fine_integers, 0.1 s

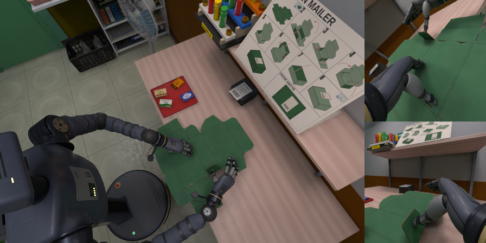R 631 -133 964, 44 74 -51, 77 -1 64, 96, tips 15 -13 123, 21 106 124, 4 107 125, -13 107 122, -28 104 102. L 483 35 870, 14 -16 -98, -80 56 -21, 96, tips 14 13 123, 21 -106 124, 5 -108 125, -13 -107 122, -28 -104 102. Base. Camera 444 -243 1926, 11 39 -91, 89 -44 -7
63111,-13267,96404,-15674,-21379,-14956,9600,1491,-1256,12262,2119,10610,12408,396,10652,12526,-1253,10674,12161,-2813,10440,10220,48274,3491,86957,-14107,27277,-3254,9600,1434,1334,12254,2106,-10570,12422,492,-10758,12504,-1250,-10686,12156,-2811,-10441,10220,0,0,0

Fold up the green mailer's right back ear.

64582,-10364,92712,-16247,-20637,-13650,9600,1710,-1172,12300,2115,10618,12408,393,10631,12533,-1256,10666,12164,-2814,10435,10224,48472,3642,85628,-14897,28161,-2419,9036,1834,633,12454,2106,-10567,12423,522,-10335,12608,-1251,-10688,12155,-2811,-10440,10220,-5,0,-4
